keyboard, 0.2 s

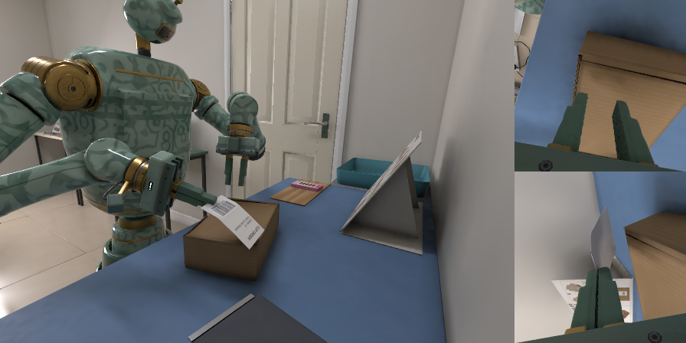R -88 173 451, 94 33 -10, -31 94 14, 0. L -58 194 665, -8 95 -29, 96 0 -27, 28. Base. Camera 328, 0 24 97, 100 -2 0

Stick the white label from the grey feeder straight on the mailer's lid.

R> d8 f4 w37 q4 x1
